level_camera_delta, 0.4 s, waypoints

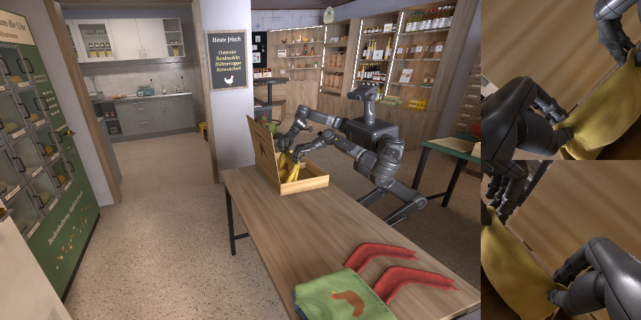R 253 567 1319, -24 94 -23, -74 -33 -58, 4, tips 16 33 125, 21 51 126, 4 53 125, -12 47 122, -28 87 110. L 294 566 1182, -33 94 7, 94 34 -8, 3, tips 17 -35 124, 21 -53 126, 4 -54 124, -13 -47 121, -28 -49 109. Base. Camera 1543, -2 42 91, 100 6 0

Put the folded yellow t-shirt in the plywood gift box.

R525520507502500497496t501517495i499489495m500497499r500501500l500503499 L525520506499500497497t502471487i498520491m501505498r500501500l500500500 B500500500
